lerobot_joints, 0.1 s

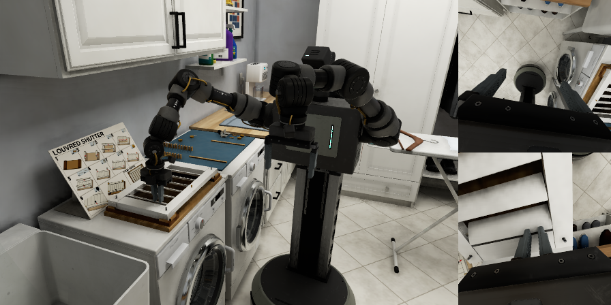R joints -55 144 23 86 -47 30 129, 566 -458 82, 0 0 -100, -11 99 0, 15. L joints 133 -16 -147 46 -74 76 140, 606 59 335, 0 0 -100, 0 -100 0, 110. Torso joints 689. Base. Camera 1377 295 692, -82 -45 -37, -48 88 0
{"right_j1.pos": -55.2, "right_j2.pos": 143.8, "right_j3.pos": 22.8, "right_j4.pos": 86.0, "right_j5.pos": -46.6, "right_j6.pos": 30.1, "right_j7.pos": 128.8, "right_grip.pos": 14, "left_j1.pos": 132.6, "left_j2.pos": -16.3, "left_j3.pos": -147.4, "left_j4.pos": 45.9, "left_j5.pos": -74.3, "left_j6.pos": 75.8, "left_j7.pos": 139.8, "left_grip.pos": 100, "t1.pos": 689.4, "forward.pos": 0.0, "left.pos": 0.0, "turn_left.pos": 0.0}

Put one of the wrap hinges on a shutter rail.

{"right_j1.pos": -53.4, "right_j2.pos": 143.9, "right_j3.pos": 22.6, "right_j4.pos": 86.4, "right_j5.pos": -47.6, "right_j6.pos": 31.1, "right_j7.pos": 128.6, "right_grip.pos": 14, "left_j1.pos": 132.6, "left_j2.pos": -16.3, "left_j3.pos": -147.4, "left_j4.pos": 45.9, "left_j5.pos": -74.3, "left_j6.pos": 75.8, "left_j7.pos": 139.8, "left_grip.pos": 100, "t1.pos": 689.4, "forward.pos": 0.1, "left.pos": 0.0, "turn_left.pos": 0.0}
